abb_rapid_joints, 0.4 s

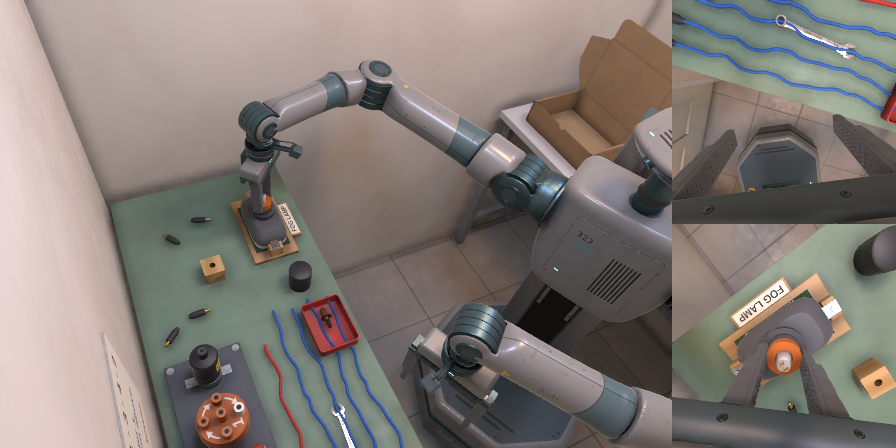R joints -3 99 6 82 99 -94 63, 440 -734 113, 0 0 -100, 93 36 0, 42. L joints 104 0 -87 77 103 -96 78, 588 -118 164, 0 0 -100, 0 -100 0, 128. Torso joints 559. Base. Camera 1034 -97 1096, -53 -36 -77, -64 76 9
T_ROB_R: MoveAbsJ [-3.0,99.2,6.3,82.5,98.6,-94.2,62.5], vmax, fine, tool0;
T_ROB_R: g_MoveTo 42.2;
T_ROB_L: MoveAbsJ [104.1,-0.3,-86.6,76.6,103.0,-96.3,78.2], vmax, fine, tool0;
T_ROB_L: g_MoveTo 128.0;
Set_torso [558.5];
Set_base [0.0,0.0,0.0];

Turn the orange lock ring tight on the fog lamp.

T_ROB_R: MoveAbsJ [-2.2,100.9,3.0,82.4,100.6,-92.0,119.7], vmax, fine, tool0;
T_ROB_R: g_MoveTo 32.3;
T_ROB_L: MoveAbsJ [104.1,-0.3,-86.6,76.6,103.0,-96.3,78.1], vmax, fine, tool0;
Set_base [0.1,0.2,0.0];
